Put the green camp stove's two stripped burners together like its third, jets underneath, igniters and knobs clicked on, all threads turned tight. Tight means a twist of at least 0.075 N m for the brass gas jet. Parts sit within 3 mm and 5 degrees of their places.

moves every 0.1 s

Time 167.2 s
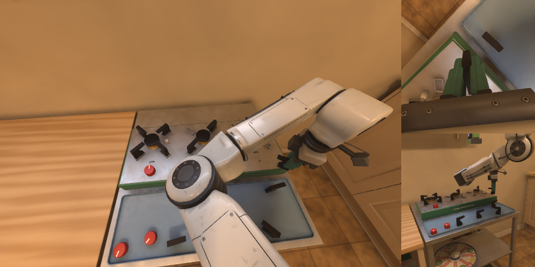C554 R573605298500600499454499411014e499565267 E510554

R488492556501516500500e507487511
R489498552501513500500e511494510
R491508538501509500500e510501505
R495515522
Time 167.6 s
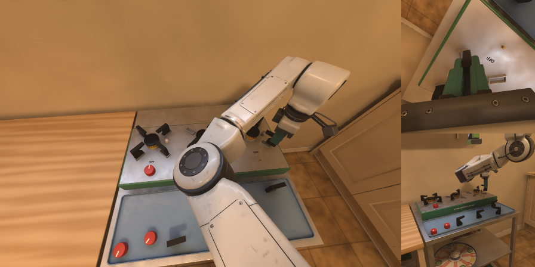C554 R569604319501600499437500422014e503562271 E510554

R498513509
hold
hold
hold
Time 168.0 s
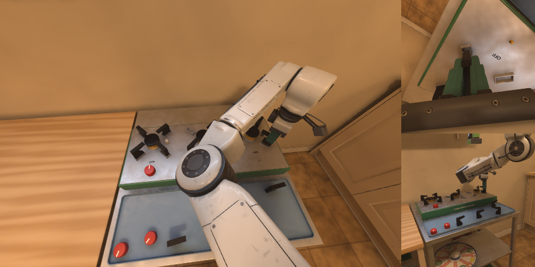C554 R568607321500600500437500422014e503563271 E510554

hold
hold
R501499500
R502499500
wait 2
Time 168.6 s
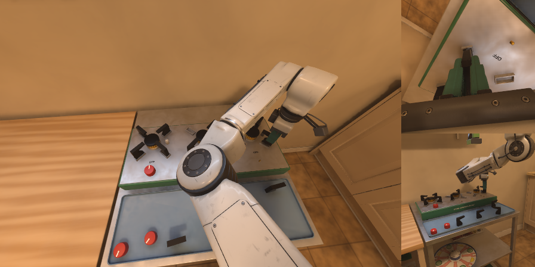C554 R569607321500600500437500422014e504563271 E510554

hold
R499501500
R499504500
R499506500
R500506499
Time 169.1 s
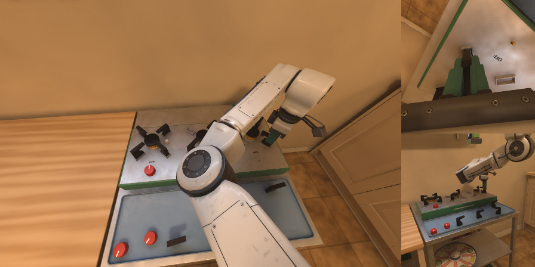C554 R568609321500600500437500422014e504564271 E510554

R500507499
R500507500
R500504500
hold
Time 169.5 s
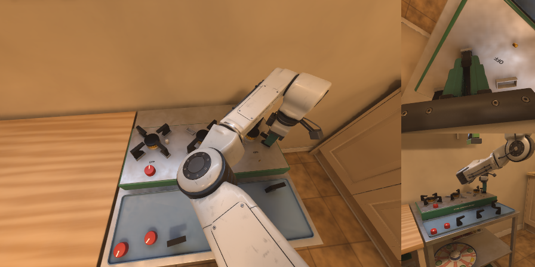C554 R568611321500600500437500422014e504565270 E510554

hold
R500501500500500500510
R500501500500500500508
hold
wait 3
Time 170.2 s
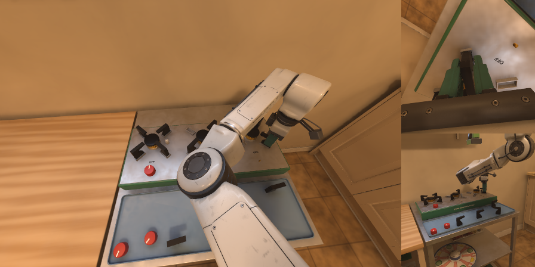C554 R568612321500600500437500422022e504565270 E510554

R500493500
R500481500
R500475494500497500500
R499477483500493500500
